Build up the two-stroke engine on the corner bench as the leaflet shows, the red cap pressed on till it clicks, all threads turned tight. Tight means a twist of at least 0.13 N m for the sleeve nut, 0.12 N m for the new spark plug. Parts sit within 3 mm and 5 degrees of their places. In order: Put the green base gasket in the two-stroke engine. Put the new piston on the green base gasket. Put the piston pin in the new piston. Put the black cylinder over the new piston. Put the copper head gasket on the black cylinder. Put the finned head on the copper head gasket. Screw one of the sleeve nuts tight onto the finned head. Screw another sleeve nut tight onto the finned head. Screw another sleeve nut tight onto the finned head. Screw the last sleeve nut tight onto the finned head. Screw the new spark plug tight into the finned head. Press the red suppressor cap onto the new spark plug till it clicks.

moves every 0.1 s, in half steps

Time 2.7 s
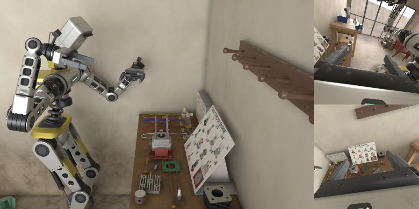C522 R431560510595531501502497400110e367607479 L459612622481514403402495518110e420656684

hold
R500494500 L500494500
R500482500e500482500 L500482500e500482500
R500466500e503466500 L500466500e500464500
R500454500e497454500 L500454500e501456501
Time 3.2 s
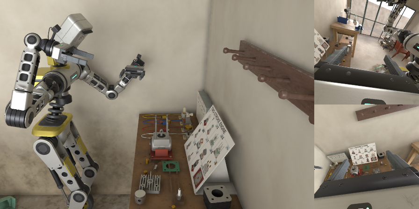C522 R431554510595531501502497400110e367603479 L459606622481514403402495518110e420652684

R500450500e492448500 L500452500e504456501
R500456500e494456500 L500456500e503458500
R500460500e500460500 L500460500e500460500
R500468500e506468500 L500466500e496464499
R500478500e514482500 L500480500e493474498
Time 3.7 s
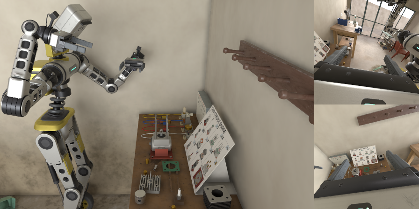C522 R431543510595531501502497400110e366591479 L459595622481514403402495518110e420641684

R500494500e513496502
Re503500500
hold
R500498500
hold
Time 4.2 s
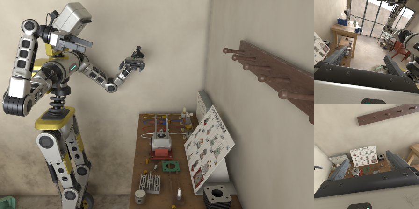C522 R431543511595531501502497400110e367590479 L459595622481514403402495518110e420640684

B500500498
B501500491
B503500481
B505500471
R499500499 B507500462
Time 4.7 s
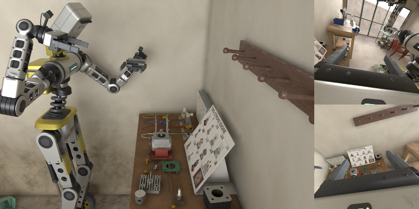C522 R426543505595531494495497400110e361590479 L461595615475514404403495525110e425639680

R499500499 L500500497 B508500454
B509499446
B510499439
R499500499 B511499433
B511499428
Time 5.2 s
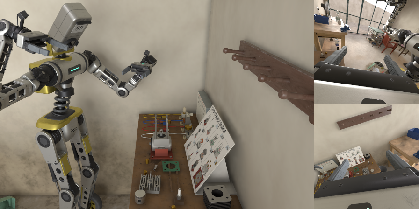C522 R405543491591531473473497404110e339590479 L464595589454514412411495546110e443639662

B512499425
R499500499 B513500422
B513500421
B513499421
B513499422
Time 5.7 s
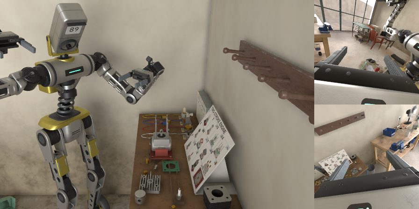C522 R374543480579531447445497416110e308591488 L460595556430514430429495570110e462639632

B512499424
B512499428
B511499434
B510499440
B508499446
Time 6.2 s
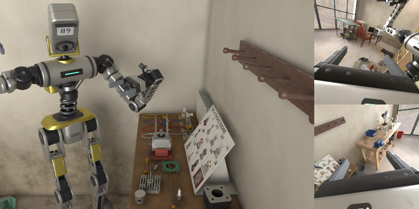C522 R346543477563531429426497433110e283591504 L449595529414514451450495586110e470639601

B507500454
R501500501 B506500463
R503500500 B505500472
L501500501 B503500481
B502500491
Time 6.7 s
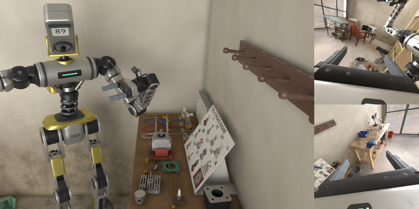C522 R334543479554531422418497442110e273591514 L441595519409514461460495591110e471639586

R501500501 L503500503 B502500501
R503500500 L503500500 B505500512
B509500523
R503500497 L501500499 B514501534
B519501543
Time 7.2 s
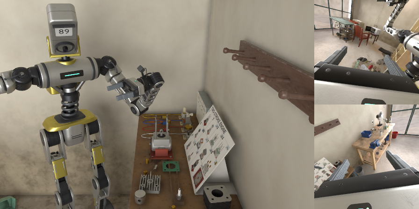C522 R346543472561531427423497436110e280590505 L450595521413514453452495588110e474639589

R504500499 B523501552
L503502500 B526501559
B528502566
R503500500 B530502571
B532502575
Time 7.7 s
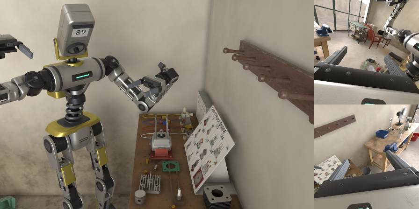C522 R388543458577531444441497419110e314590475 L477595531427514433432495573110e482639602

B533502577
B533503578
B532503577
R500498503 B531502575
B530502571
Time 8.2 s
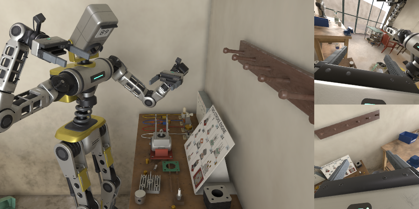C522 R441543455590531468468497405110e364590449 L504595550449514415414495550110e488640620

B528502565
B525501559
B522501552
B518501543
R497500500 B514500532
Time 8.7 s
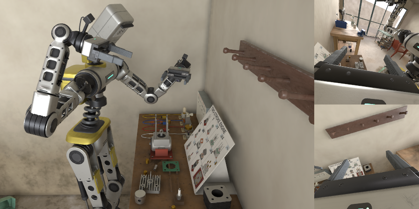C522 R476543462594531487487497401110e405590440 L519595568467514406405495532110e489639634

B509500522
L497498497 B505500512
R496498499
hold
hold
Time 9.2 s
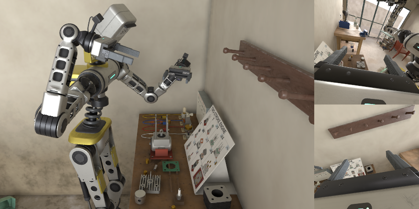C522 R480543463595531490490497401110e413590440 L520595571470514406405495529110e489639637

hold
hold
R506518509497496506500 L497514517504500499500
R511542517494492511500 L492530538511498497500
R518568527491486517500 L490550565517496495500e472504566
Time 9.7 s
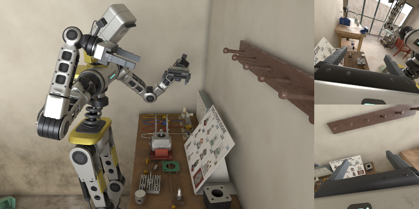C522 R482549466593536493495494400110e415592440 L519599576472520406404495528110e488640640

R523586536490482521496 L487564582521496493500e459498595
R525598543488478525500 L486574592526496492500e447488612
R526604544488474525500 L484578596526496492500e442486604
R530604540488470525500e514554512 L483578594526494492500e433480598
R535604536490470527497e497544511 L486580592527494491500e431474586
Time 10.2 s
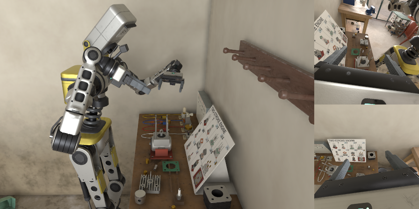C522 R490577477582556509521484404103e422607442 L515620602479543412402497522110e472637667

R536604537492468524500e497544511 L486582592527494491500e428464581
R538602536493468521500 L486582589526494492500e431470564
R533602537493468518500 L489572578523496492500
R528602540495468515500 L492560564520496495500
R522602546497468514500 L492544547514496497500
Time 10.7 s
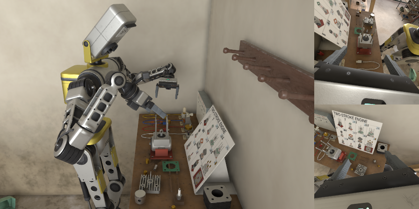C522 R499605488565571528552485416103e422619446 L512639623487562422401499516110e455631682

R516602548498468513497 L494528531509498497500
R510600554500468511500 L498514516506500497500
R508598554501468510500
R512598550503466509500
R519600546503464509500e511540528
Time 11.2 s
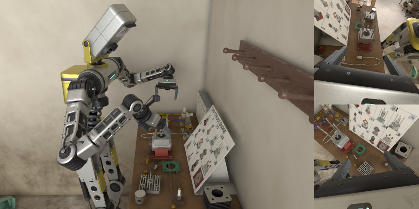C522 R502633502545576546577492437100e421630452 L511642626488564424401500516110e452631683

R523600544504464507500e519540531
R525598546507464504500e522540532
R523598544508466503500e525538534
R522598543510466504500e529536539
R523596544513466502500e535534542 L500500500
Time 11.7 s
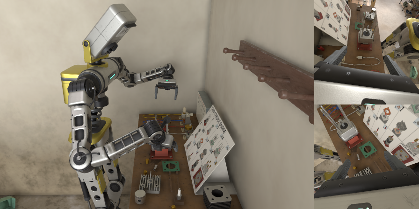C522 R508661515523573564594500467100e428641462 L511642626488564425401500516110e452631683

R523596544513466499500e537534545
R523594541514466497500
R522590540514468497500
R519578534514474497500
R515562527511480497500
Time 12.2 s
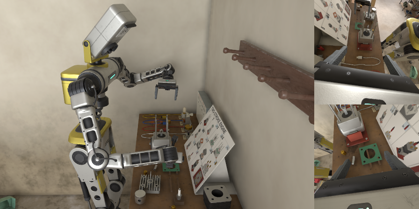C522 R514685525503563578600501495100e440648474 L511642626488564424401500516110e452631683

R511546520509486497500
R508532514506490497500
hold
R501504501
hold
hold
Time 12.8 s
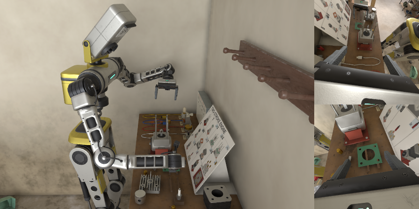C522 R516690528499560580600500502100e445649479 L511642626488564424401500516110e452631683

hold
R504514510
R508528523500502500500
R505532534
R502530537
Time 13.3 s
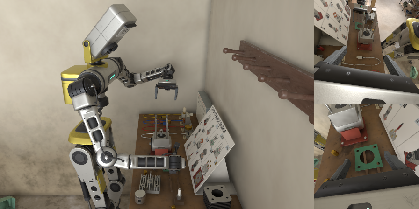C522 R517696534499560580600500501100e446650482 L511642626488564424401500516110e452631683

R501524530
R500516520
R498508510
hold
hold
R500500500500500500479
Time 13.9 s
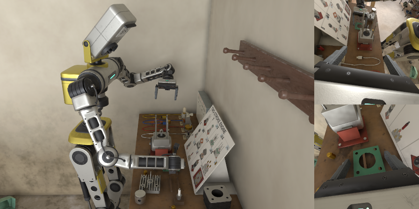C522 R517699537500560580600500501100e447652485 L511642626488564424401500516110e452631683

hold
hold
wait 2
R500500500500500500493
R500496500500500500504
R500480500
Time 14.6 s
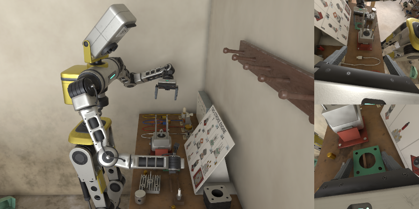C522 R516698537499560580600500501085e447652485 L511642626488564424401500516110e452631683

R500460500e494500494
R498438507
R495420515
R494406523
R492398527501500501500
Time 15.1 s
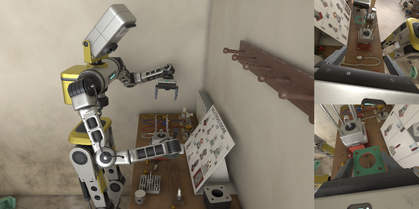C522 R515678541500561580600500500085e445650481 L511642626488564424401500516110e452631683

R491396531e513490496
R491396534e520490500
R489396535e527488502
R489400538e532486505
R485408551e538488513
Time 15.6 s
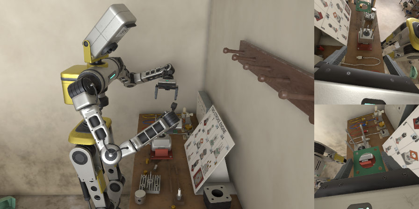C522 R513649551500560580600500500085e452647481 L511642626488564424401500516110e452631683

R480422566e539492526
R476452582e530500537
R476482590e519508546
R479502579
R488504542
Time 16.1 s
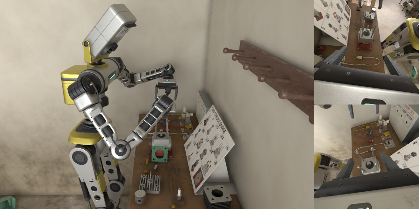C522 R506641572499560580600500501079e459647491 L511642626488564424401500516110e452631683

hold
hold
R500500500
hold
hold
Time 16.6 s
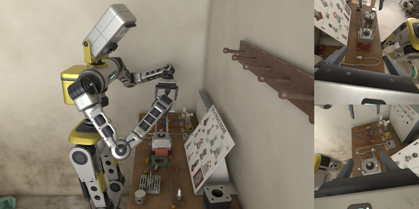C522 R506641572499560580600500501079e459648491 L511642626488564424401500516110e452631683

hold
R497520486492500500503
R495544472483498500510
R491570453473496498500
R488592439465496498504
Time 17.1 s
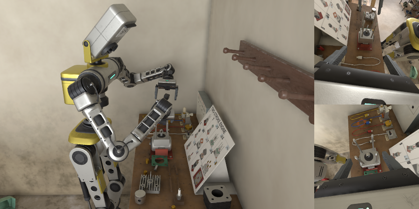C522 R505653564499572570600500503093e457647487 L511642626488564424401500516110e452631683

R487602432462496498500
R486600430462494498500e474498470
R488590436465494498500e479500478
R490574446470496501500
R494554462477498500500
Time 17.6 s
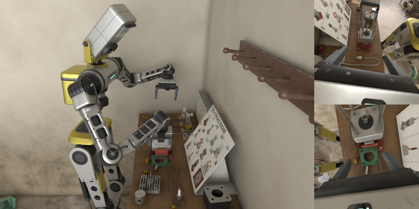C522 R502677548497590544600500507093e450646479 L511642626488564424401500516110e452631683

R495536474486498500500
R497516489
R500504497497500500500
R500500500
hold
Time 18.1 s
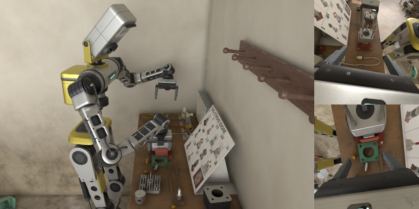C522 R501680545497592539600500508093e450646478 L511642626488564424401500516110e452631683

hold
R501504499510502502500
R503508494521504502500
R503512492531504503500
R503514492537504503500
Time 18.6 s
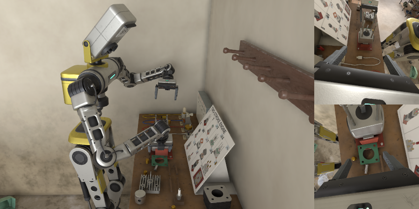C522 R502682544496583555600501505093e445647475 L511642626488564424401500516110e452631683

R504514490538506505500
R504512490538506505500
R503514492538504505500
R502516493535504505500
R501520499530504505500
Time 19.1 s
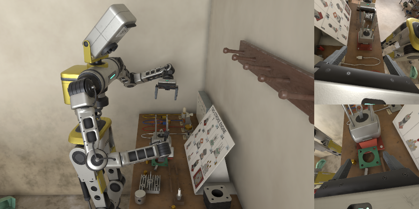C522 R503686542496559580600505502093e437650475 L511642626488564424401500516110e452631683

R503524506523502503500
R501524513513502502500
R500520514e498512521
R498512510500500500500
hold
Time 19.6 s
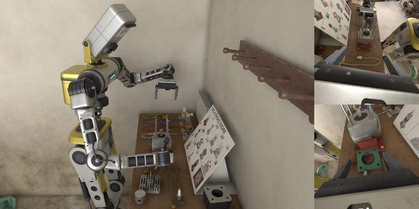C522 R503691544496552585600506501093e436653480 L511642626488564424401500516110e452631683

hold
R500500500
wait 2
R501510507
R503520514503500500500
R501522516
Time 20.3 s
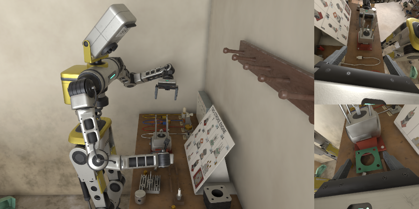C522 R503694546496551586600506501093e436653481 L511642626488564424401500516110e452631683

R500520514
R497520514
R498518513
R498516513
R501514513
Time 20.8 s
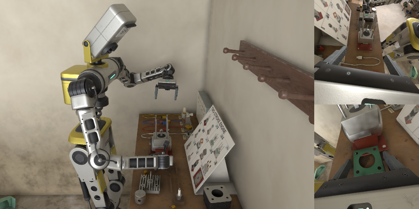C522 R503699550496551586600506501093e437655484 L511642626488564424401500516110e452631683

R500510508
hold
hold
hold
R501500499500500500485
hold
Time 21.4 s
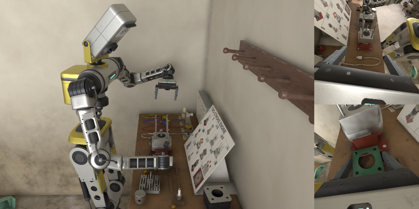C522 R503700551496551586600506501085e437655485 L511642626488564424401500516110e452631683

R500500500
hold
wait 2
R501492499500500500504
R500478497
R500462494
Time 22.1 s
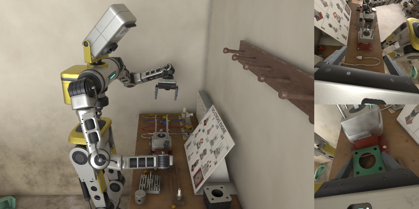C522 R503698550496551586600506501085e437655484 L511642626488564424401500516110e452631683

R500446492
R500432492
R500424492500500500500
R500418494499500499500
R499410499496498499500e510486482
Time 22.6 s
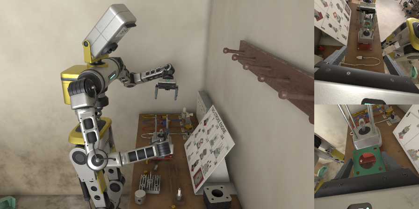C522 R503679548497552585600505501085e437651477 L511642626488564424401500516110e452631683

R501404501
R501402501497500497500
R499402504497500497500
R500402508496500499500
R502412523496500499500
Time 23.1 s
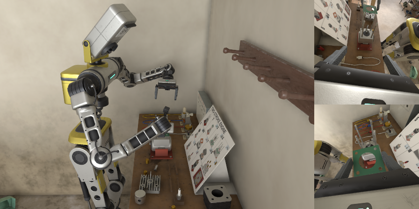C522 R503652549497556583600503501085e444646473 L511642626488564424401500516110e452631683

R505428548497500497500
R506452569497498497500
R507480582496498496500e550506552
R507500585497500497500e539510557
R506508581497502497500e530508554
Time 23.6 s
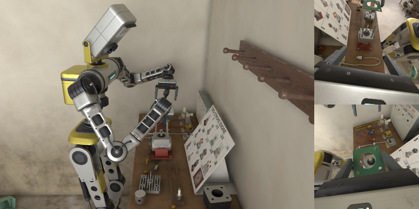C522 R504641568498559581600501502085e457645483 L511642626488564424401500516110e452631683

R505514562
R504522535499500499500
R503520514
hold
hold
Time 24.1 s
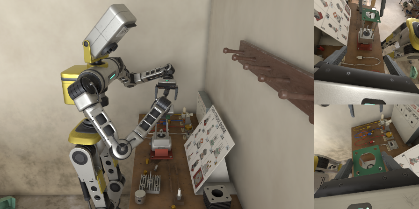C522 R505645577499560580600500501085e459646489 L511642626488564424401500516110e452631683

R500500500
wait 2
R500502500499500501500
R499504501497502503500
R499506501497502503500
R499508499
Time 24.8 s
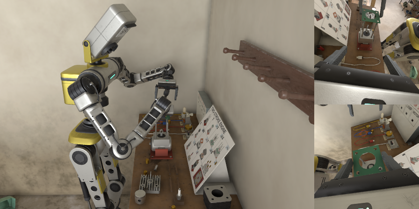C522 R505646577499561579600501500085e459646490 L511642626488564424401500516110e452631683

R500510500
R500512500
R500512500
R500512500
R500508500
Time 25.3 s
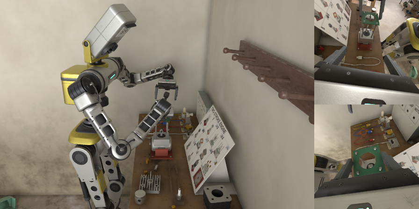C522 R505649577499561579600501500085e458647489 L511642626488564424401500516110e452631683

hold
hold
hold
R500518500
R500534500
R500544500
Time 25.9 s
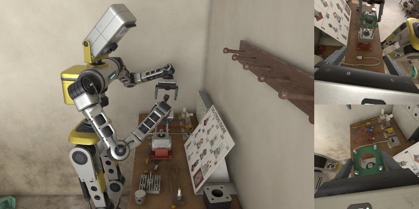C522 R505653577499561579600502501085e456648489 L511642626488564424401500516110e452631683

R500548500
R500552500
R499552499
R500548500
R500542500
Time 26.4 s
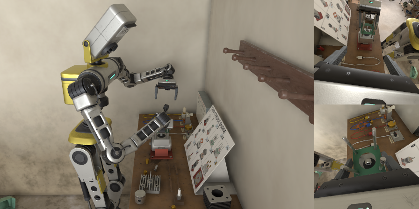C522 R505667577499561579600502500085e451651489 L511642626488564424401500516110e452631683

R500536500
R500532500e487510507
R500526500
R500518500
R500510500
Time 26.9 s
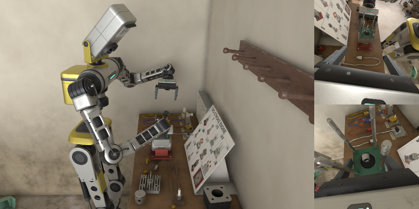C522 R505675577499561579600501500085e449653490 L511642626488564424401500516110e452631683

hold
hold
hold
R500500500500500500511
hold
hold
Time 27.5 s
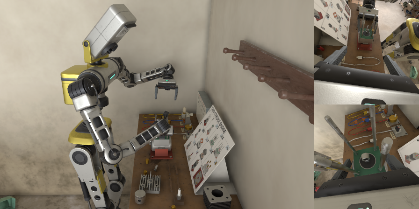C522 R505676577499561579600501500096e449653490 L511642626488564424401500516110e452631683

hold
R500492494
R500476483
R501458469
R499440456
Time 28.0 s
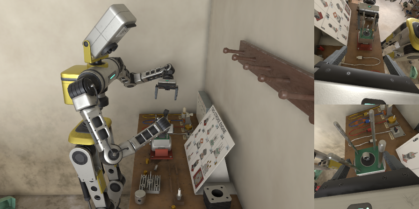C522 R505671574499561579600501500096e449652487 L511642626488564424401500516110e452631683

R499432450
R501432452
R501444460
R499458470
R499476482
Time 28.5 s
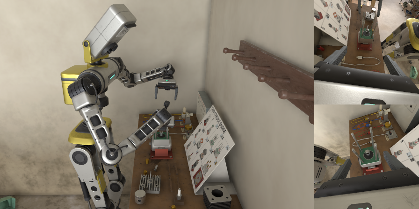C522 R505654562499562579600501500096e451646478 L511642626488564424401500516110e452631683

hold
hold
R501500501
hold
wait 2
R493506481494500500497e492500494
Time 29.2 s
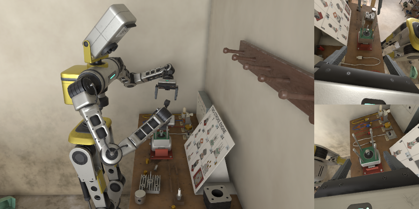C522 R505653561499561579600501500096e451645478 L511642626488564424401500516110e452631683

R487514460487502501500
R480524436480502502493
R473532415474502502485
R471536400469502502500
R468538395466502502494
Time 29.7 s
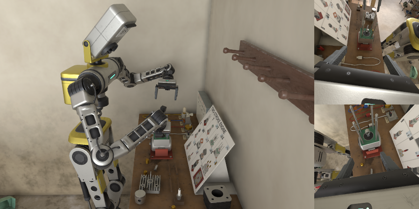C522 R499660542499576565600503498078e444641467 L511642626488564424401500516110e452631683

R468536395466502502500
R468536395466502502497
R467536393466502502500e453464457
R468536392467502501500
R468536392467502501500
